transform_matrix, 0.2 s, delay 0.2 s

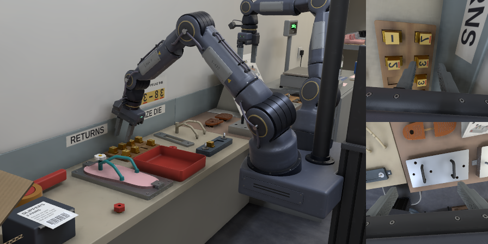R 443 -364 1101, 0 0 -100, 0 -100 0, 110. L 627 204 863, 29 2 -96, 95 8 30, 39. Camera -426 1311 1351, 56 -78 -27, -81 -59 4
right matrix: 1.000 -0.001 -0.002 0.443 -0.001 -1.000 0.000 -0.364 -0.002 0.000 -1.000 1.101; gripper: 0.110
left matrix: -0.083 0.952 0.295 0.627 0.997 0.079 0.025 0.204 0.000 0.296 -0.955 0.863; gripper: 0.039

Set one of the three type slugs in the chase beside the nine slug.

right matrix: 1.000 -0.001 -0.001 0.443 -0.001 -1.000 0.000 -0.364 -0.001 0.000 -1.000 1.102
left matrix: -0.087 0.952 0.293 0.627 0.996 0.084 0.024 0.204 -0.002 0.294 -0.956 0.860
